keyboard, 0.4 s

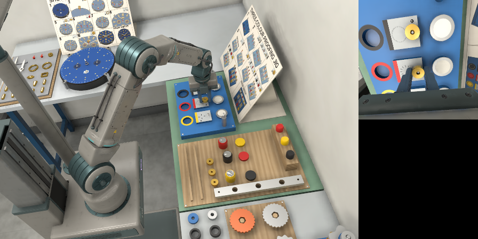R -33 993 955, 0 100 1, 100 0 6, 26. Base. Camera 1037, -11 75 65, 99 14 0

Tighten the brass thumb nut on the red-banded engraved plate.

> k1 e51 x25
